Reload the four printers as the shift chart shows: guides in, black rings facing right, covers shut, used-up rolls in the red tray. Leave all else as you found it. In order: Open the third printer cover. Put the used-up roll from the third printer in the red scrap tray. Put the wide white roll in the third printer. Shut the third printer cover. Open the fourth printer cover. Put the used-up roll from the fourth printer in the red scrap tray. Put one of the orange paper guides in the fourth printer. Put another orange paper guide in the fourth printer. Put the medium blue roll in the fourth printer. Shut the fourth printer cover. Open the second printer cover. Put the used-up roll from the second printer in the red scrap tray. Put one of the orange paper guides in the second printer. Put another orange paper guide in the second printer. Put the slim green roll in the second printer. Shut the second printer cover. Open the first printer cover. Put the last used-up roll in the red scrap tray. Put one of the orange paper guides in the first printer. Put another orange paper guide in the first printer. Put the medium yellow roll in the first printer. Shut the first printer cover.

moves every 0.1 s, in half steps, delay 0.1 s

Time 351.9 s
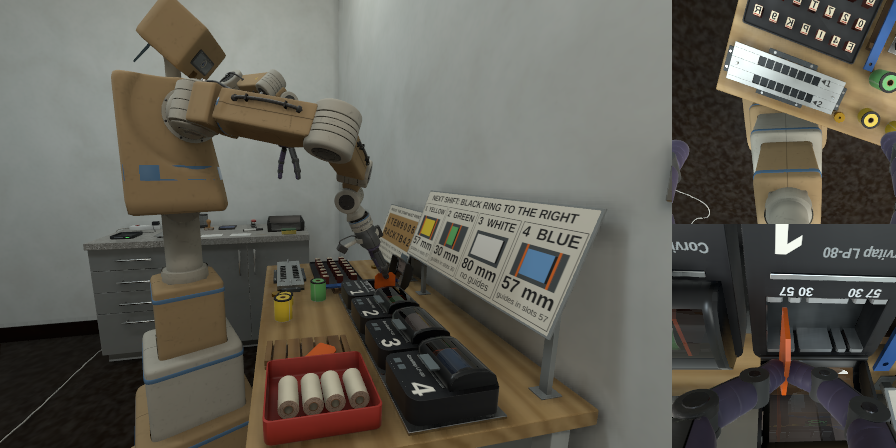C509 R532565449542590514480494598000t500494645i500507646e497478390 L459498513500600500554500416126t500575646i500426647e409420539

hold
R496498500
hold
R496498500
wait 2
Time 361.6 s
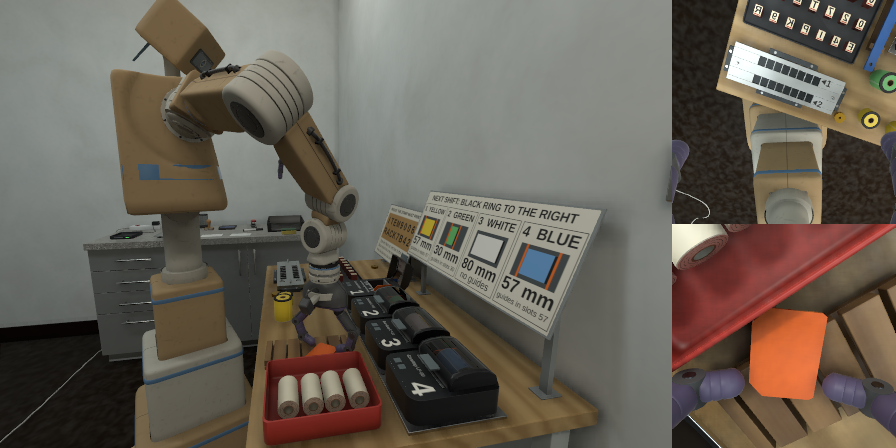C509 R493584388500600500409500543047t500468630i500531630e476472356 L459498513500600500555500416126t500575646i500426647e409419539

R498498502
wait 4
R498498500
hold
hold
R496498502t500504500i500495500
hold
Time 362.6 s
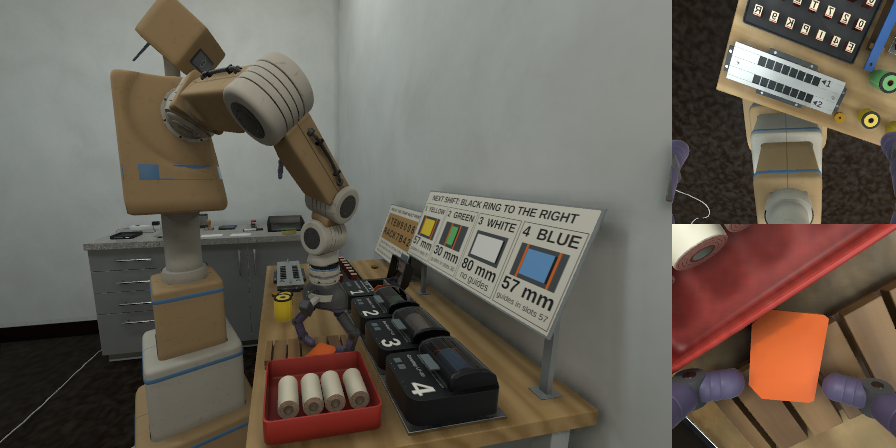C509 R494585388500600500409500543047t500468630i500531630e476472356 L459498513500600500555500416126t500575646i500426647e409419539

hold
R498498500t500506500i500495500
hold
Rt500500499i500499500
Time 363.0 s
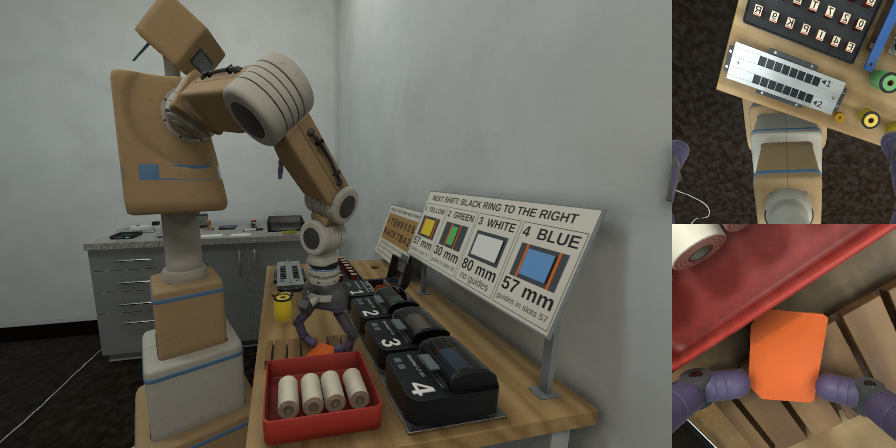C509 R494585388500600500409500543037t500473630i500527630e476472356 L459498513500600500555500416126t500575646i500426647e409419539

Rt500501499i500496499
Rt500502499i500494498
Rt500503499
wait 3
R498492504
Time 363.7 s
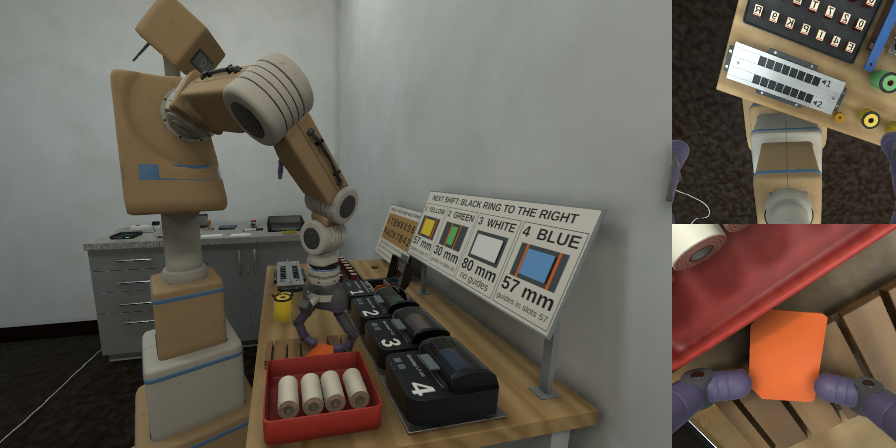C509 R493585388500600500409500543037t500472630i500526630e476473357 L459498513500600500555500416126t500575646i500426647e409419539

R498486504
R498480504
R496478504500498500500
R498476504
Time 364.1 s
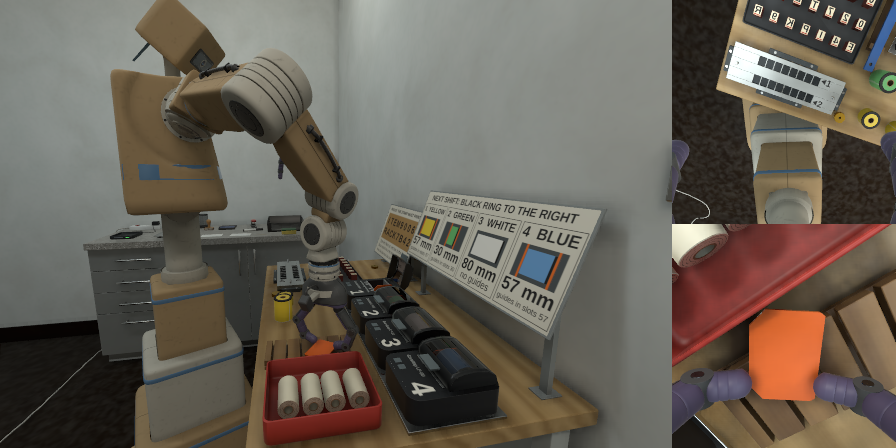C509 R493582389500600500409500542037t500472630i500526630e475471356 L459498513500600500555500416126t500575646i500426647e409419539

R497476506500500500500
R498472514500506500500
R501466524500514500500
R508462539500534500500
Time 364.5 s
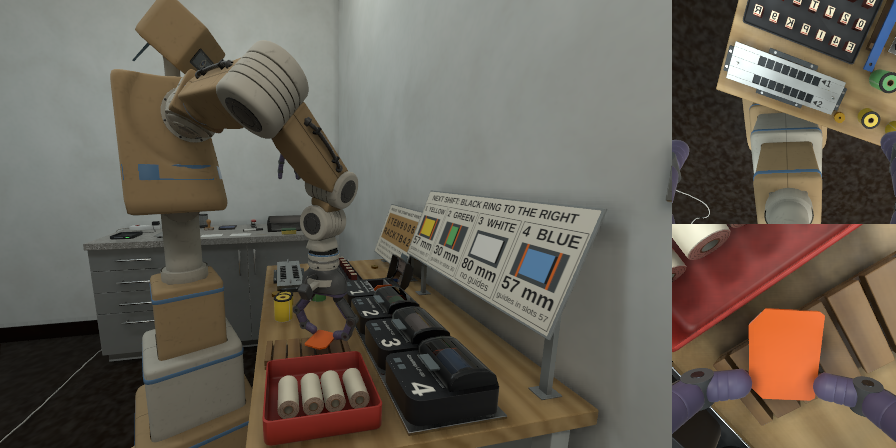C509 R494576391500600500411500546036t500472630i500525630e475470355 L459498513500600500555500416126t500575646i500426647e409419539

R510466551500554500500
R513472562500576500500
R515476564500592500500
R515480566500598500500
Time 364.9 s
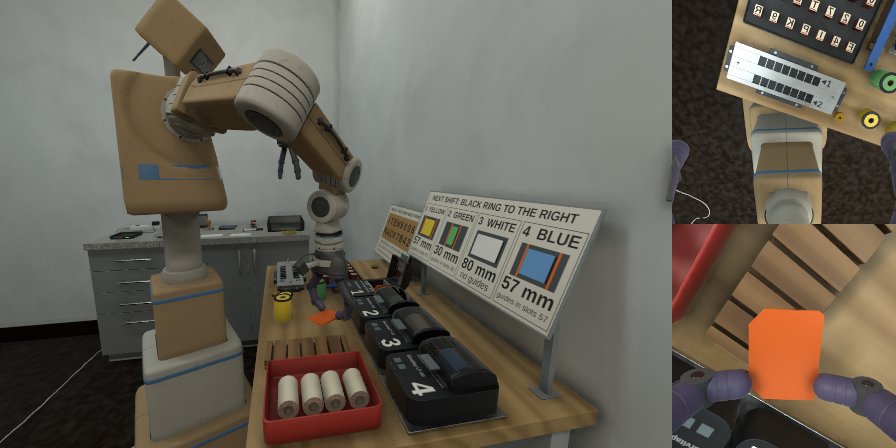C509 R496571401501600500438500578036t500472630i500525630e479471359 L459498513500600500555500416126t500575646i500426647e409419539

R515484564500598502500
R515488566500598502500
R515492566498598500500e540510557
R515494566498600500500
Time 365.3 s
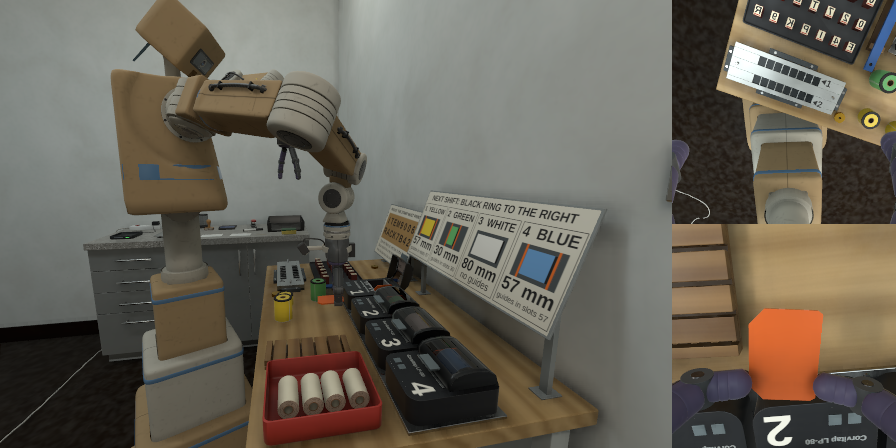C509 R500569417500600500512500599036t500472630i500525630e488475371 L459498513500600500555500416126t500575646i500426647e409419539

R517496566500600500500
R515502566500600500500
R515506566500598498500e527510565
R515508566500594498500e525508567
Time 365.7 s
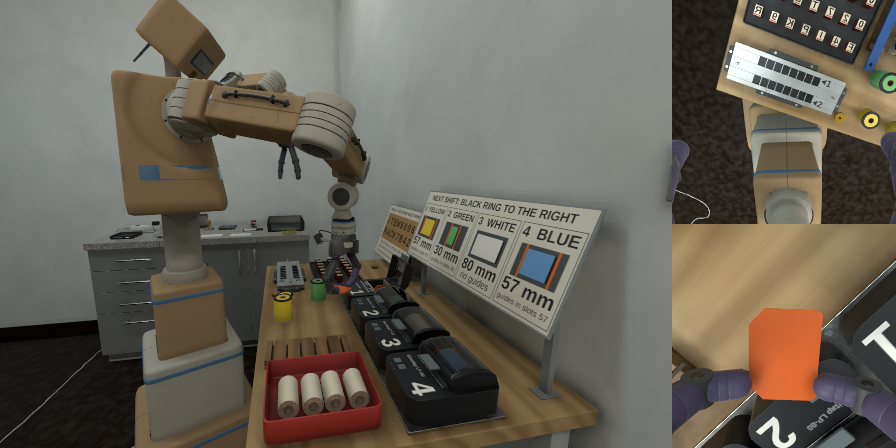C509 R504570430499600500574501567036t500472630i500525630e495478384 L459498513500600500555500416126t500575646i500426647e409420539

R515510564500586498500e519512564
R512512558500564498500
R510512551500540498500
R505506531500518500500
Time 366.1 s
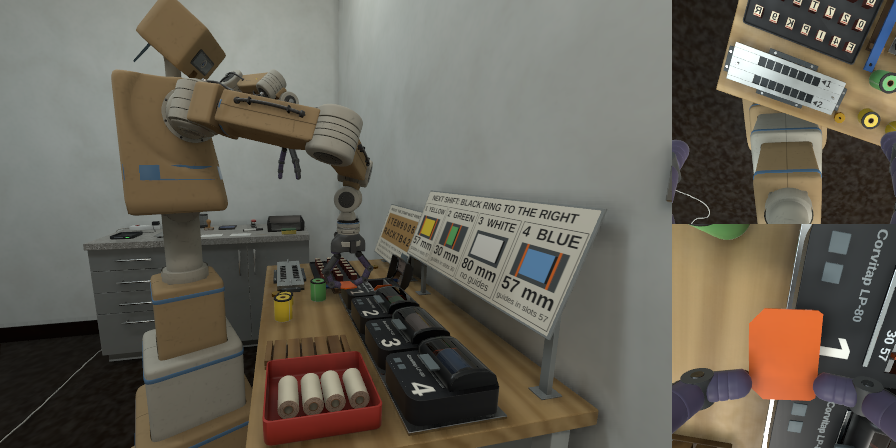C509 R508573443500600499597500526036t500472630i500525630e498481396 L459498513500600500555500416126t500575646i500426647e409419539

hold
hold
R496498498502500498500
hold
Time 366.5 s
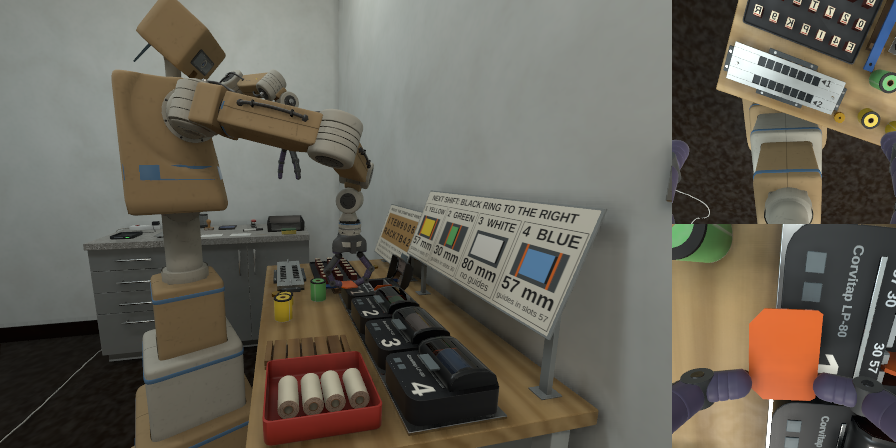C509 R508573444500600500597500523036t500472630i500525630e498481397 L459498513500600500555500416126t500575646i500426647e409419539

hold
hold
R498500500498504500500
R500504500498506500500
R500508500500506500500
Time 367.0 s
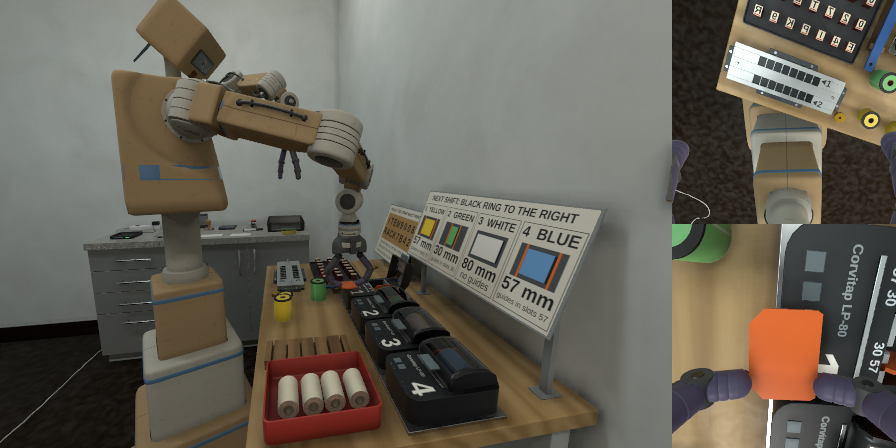C509 R508574444500600499598500521036t500472630i500525630e498482398 L459498513500600500555500416126t500575646i500426647e409419539

R498508500500506500500
R498508498
R498508500500502498500
R496506500
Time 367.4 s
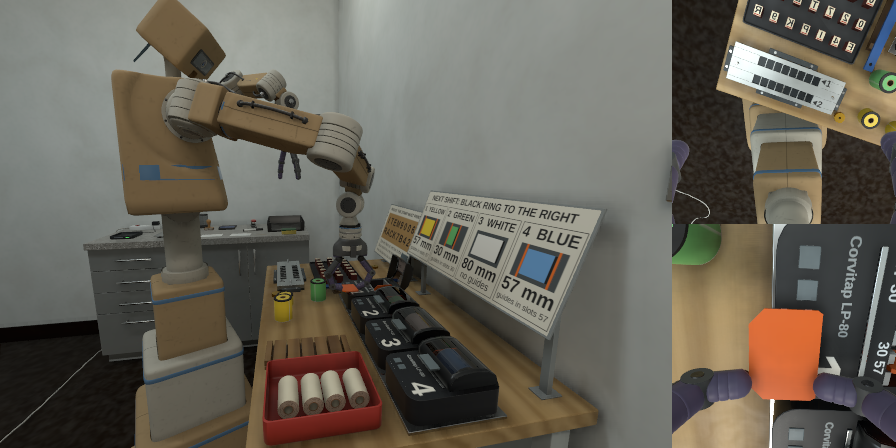C509 R509576444500600499598501518036t500472630i500525630e497483398 L459498513500600500555500416126t500575646i500426647e409419539

R496506502
hold
hold
hold
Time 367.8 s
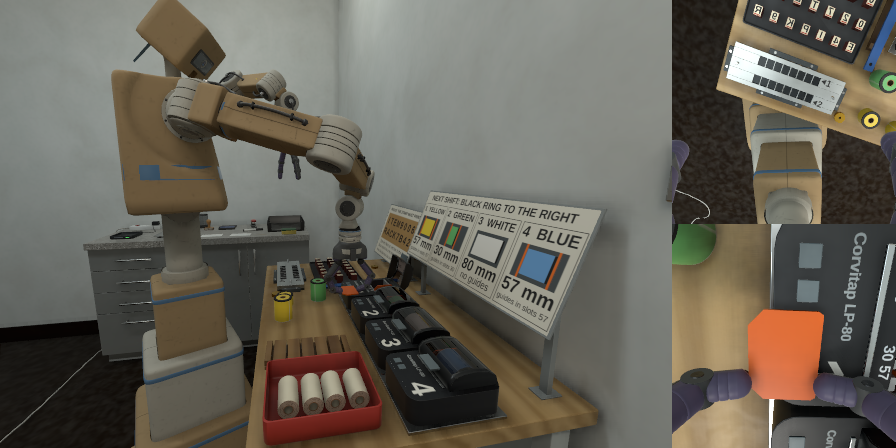C509 R509577444500600500598500518037t500472630i500525630e497484398 L459498513500600500555500416126t500575646i500426647e409419539

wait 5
Rt500502499i500497499
Rt500501500i500499500
Rt500498500i500502500
Rt500496500i500504500
Rt500495500i500505500
Rt500497500i500504500
Ri500503500
hold
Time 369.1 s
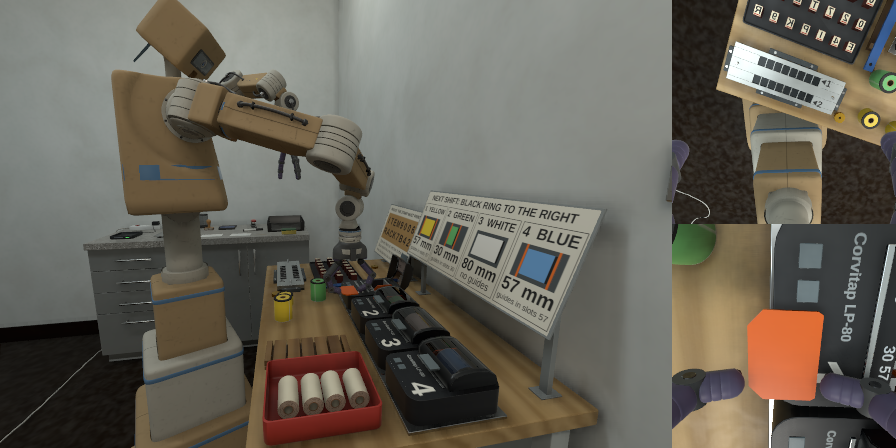C509 R509578444500600500598500518047t500468630i500531630e497484398 L459498513500600500555500416126t500575646i500426647e409419539

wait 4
R496488500
R496470500
R498450500
R498434500e509458495
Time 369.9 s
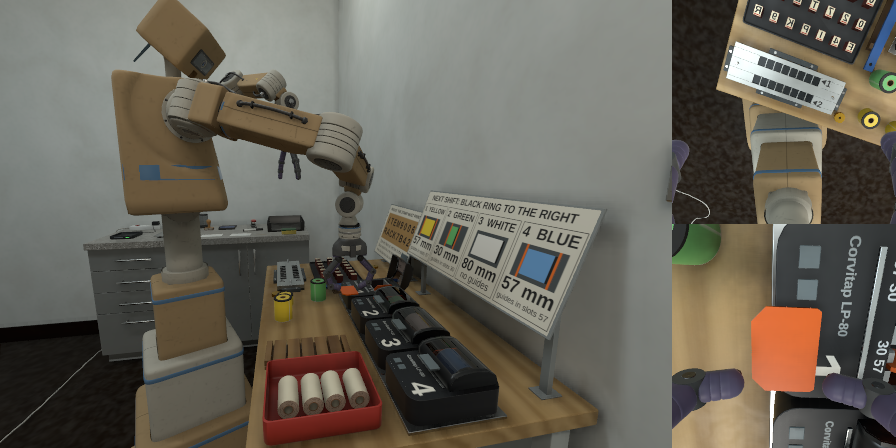C509 R508573444500600500598500518047t500468630i500531630e498481397 L459498513500600500555500416126t500575646i500426647e409419539

R498436502e510448499
R496462502
hold
hold
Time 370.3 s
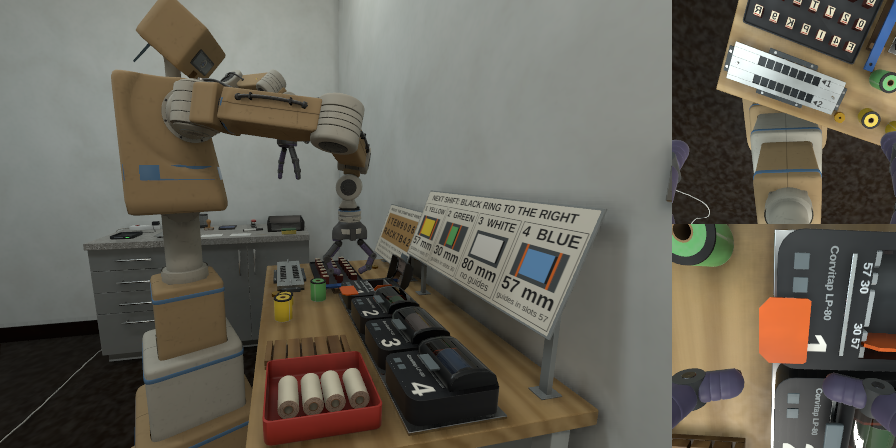C509 R508564444500600500598500518047t500468630i500531630e499474396 L459498513500600500555500416126t500575646i500426647e409420539

R498498500
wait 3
R498498500
hold
hold
